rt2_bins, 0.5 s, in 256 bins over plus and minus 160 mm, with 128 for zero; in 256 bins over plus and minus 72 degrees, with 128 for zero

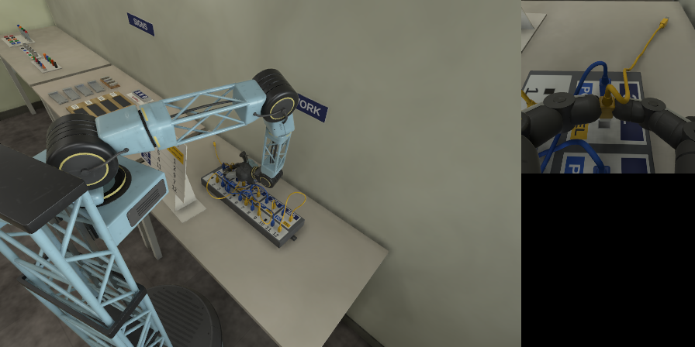R 667 -45 87, 27 86 -44, 94 -33 -5, 8, tips 0 -18 157, 30 94 176, 0 13 159, -30 95 177. Base. Camera -250 -558 1050, 68 26 -69, 41 -91 6

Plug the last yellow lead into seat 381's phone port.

0 128 128 126 128 128 128 255 128 128 128 128 128 128 128 128 128 128 128 128 128 128 128
